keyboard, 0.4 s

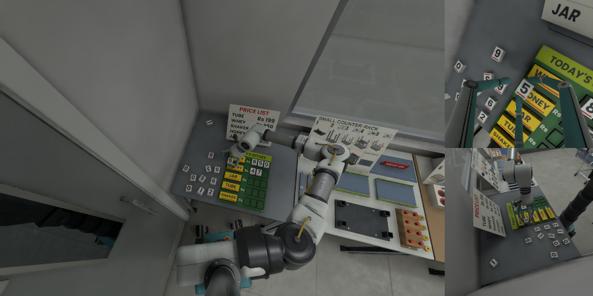R 32 1087 474, -32 94 7, 92 33 -22, 45, tips 0 -28 200, 25 15 200, -25 15 200. Base. Camera 1154, 0 89 46, 100 0 0

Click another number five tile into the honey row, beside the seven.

> d91 f1 s30 x16 index -1 0 1 middle 1 -1 -1
